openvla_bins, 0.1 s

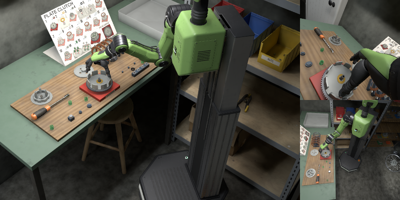R -261 -140 2091, -9 73 68, -96 -24 13, 96, tips 16 -11 123, 23 104 125, 5 100 126, -10 41 66. Base. Camera 2317, 4 -73 -69

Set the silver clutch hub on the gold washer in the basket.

128 128 128 128 128 128 255 128 128 128 128 128 128 128 128 128 128 128 128 128 128 128
